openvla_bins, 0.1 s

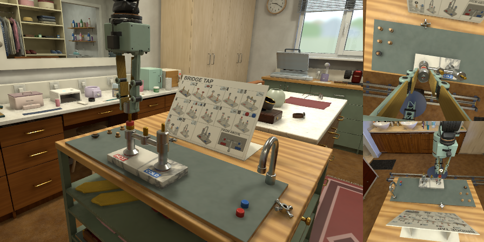R -169 -56 768, -4 95 30, 78 22 -59, 35. Camera 1257, 4 -95 -30

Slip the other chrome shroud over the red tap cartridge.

128 132 129 128 128 128 36
